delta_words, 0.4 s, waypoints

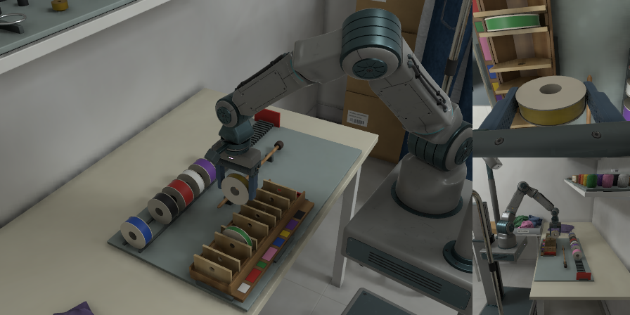R -13 750 948, -1 100 -1, -85 0 53, 79. Base. Camera 897, -1 57 82, 100 2 0

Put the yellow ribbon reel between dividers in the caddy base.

R right 59 down 13 away 5 tipaway 0 close 8
